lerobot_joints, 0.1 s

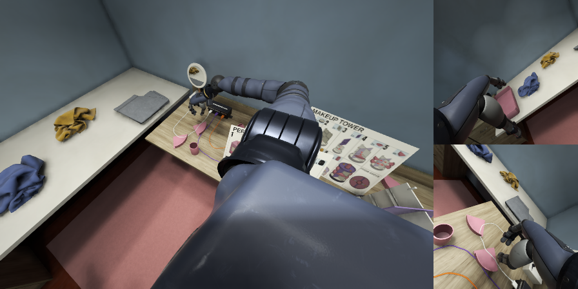R joints -6 71 -6 86 90 -41 -32, 485 -521 181, 6 -2 -100, 94 34 5, 22, tips 15 28 125, 23 65 125, 6 66 125, -9 40 66, -21 39 59. L joints 21 73 -8 128 48 -59 40, 530 330 441, 42 -4 -91, -90 8 -42, 96, tips 15 12 123, 24 -105 124, 6 -106 125, -10 -40 66, -21 -39 60. Torso joints 833. Base. Head -59 56. Camera 87 -61 752, 29 -48 -83, -86 -51 0
{"right_j1.pos": -5.7, "right_j2.pos": 71.3, "right_j3.pos": -5.9, "right_j4.pos": 86.0, "right_j5.pos": 90.3, "right_j6.pos": -40.5, "right_j7.pos": -32.4, "right_grip.pos": 23, "right_thumb_x.pos": 14.6, "right_thumb_y.pos": 28.0, "right_thumb_z.pos": 124.6, "right_index_x.pos": 23.2, "right_index_y.pos": 64.7, "right_index_z.pos": 125.4, "right_middle_x.pos": 5.9, "right_middle_y.pos": 65.7, "right_middle_z.pos": 125.4, "right_ring_x.pos": -9.5, "right_ring_y.pos": 40.4, "right_ring_z.pos": 65.7, "right_little_x.pos": -21.2, "right_little_y.pos": 38.8, "right_little_z.pos": 59.3, "left_j1.pos": 20.9, "left_j2.pos": 73.5, "left_j3.pos": -8.4, "left_j4.pos": 128.2, "left_j5.pos": 48.2, "left_j6.pos": -59.4, "left_j7.pos": 40.4, "left_grip.pos": 100, "left_thumb_x.pos": 15.1, "left_thumb_y.pos": 12.3, "left_thumb_z.pos": 123.0, "left_index_x.pos": 24.0, "left_index_y.pos": -105.4, "left_index_z.pos": 124.4, "left_middle_x.pos": 5.9, "left_middle_y.pos": -106.1, "left_middle_z.pos": 125.3, "left_ring_x.pos": -9.8, "left_ring_y.pos": -40.1, "left_ring_z.pos": 66.3, "left_little_x.pos": -21.2, "left_little_y.pos": -38.6, "left_little_z.pos": 59.6, "t1.pos": 833.1, "forward.pos": 0.0, "left.pos": 0.0, "turn_left.pos": 0.0, "pan.pos": -59.0, "tilt.pos": 55.9}

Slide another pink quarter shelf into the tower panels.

{"right_j1.pos": -1.3, "right_j2.pos": 72.3, "right_j3.pos": -15.8, "right_j4.pos": 83.1, "right_j5.pos": 88.0, "right_j6.pos": -34.8, "right_j7.pos": -23.3, "right_grip.pos": 23, "right_thumb_x.pos": 14.6, "right_thumb_y.pos": 28.0, "right_thumb_z.pos": 124.6, "right_index_x.pos": 23.1, "right_index_y.pos": 64.5, "right_index_z.pos": 125.3, "right_middle_x.pos": 5.9, "right_middle_y.pos": 65.8, "right_middle_z.pos": 125.4, "right_ring_x.pos": -9.5, "right_ring_y.pos": 40.5, "right_ring_z.pos": 65.3, "right_little_x.pos": -20.9, "right_little_y.pos": 38.9, "right_little_z.pos": 58.5, "left_j1.pos": 21.0, "left_j2.pos": 73.4, "left_j3.pos": -8.4, "left_j4.pos": 128.1, "left_j5.pos": 48.3, "left_j6.pos": -59.4, "left_j7.pos": 40.3, "left_grip.pos": 100, "left_thumb_x.pos": 15.0, "left_thumb_y.pos": 12.0, "left_thumb_z.pos": 123.1, "left_index_x.pos": 23.6, "left_index_y.pos": -105.5, "left_index_z.pos": 124.3, "left_middle_x.pos": 5.5, "left_middle_y.pos": -106.2, "left_middle_z.pos": 125.3, "left_ring_x.pos": -10.4, "left_ring_y.pos": -39.9, "left_ring_z.pos": 66.7, "left_little_x.pos": -20.6, "left_little_y.pos": -38.5, "left_little_z.pos": 60.0, "t1.pos": 832.8, "forward.pos": 0.0, "left.pos": 0.0, "turn_left.pos": 0.0, "pan.pos": -58.9, "tilt.pos": 55.9}
